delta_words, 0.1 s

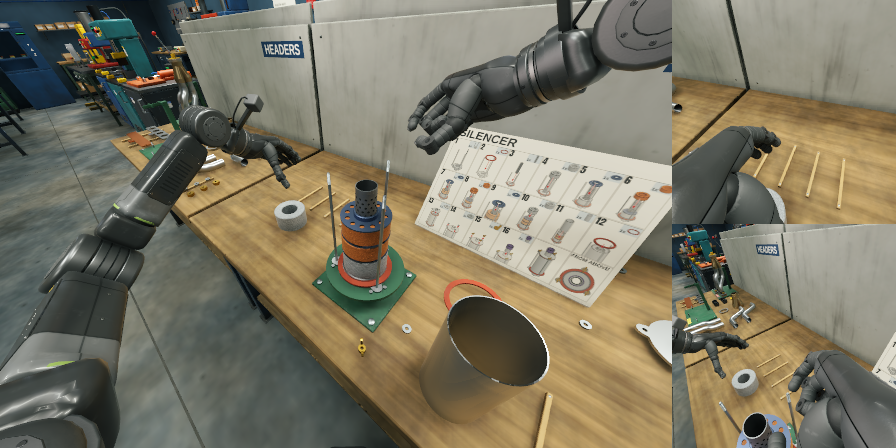R 101 139 340, -70 72 4, 5 -1 100, 29, tips 16 16 107, 16 77 108, 6 44 74, -10 40 66, -21 39 59. L -135 293 555, 53 85 -3, -6 0 -100, 96, tips 15 19 119, 21 -113 120, 4 -113 121, -13 -113 118, -28 -111 98. Base. Head 23 32. Camera 505, -4 66 75, 100 7 0

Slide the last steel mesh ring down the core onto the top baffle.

R right 51 up 11 near 10 tipaway 1 cw 5 tipleft 3 close 1t500501500i500500500m500500500r500500500l500500500 L left 12 down 41 away 14 tipaway 1 tipleft 10t500500500i500500500m500500500l500500499 B500500500
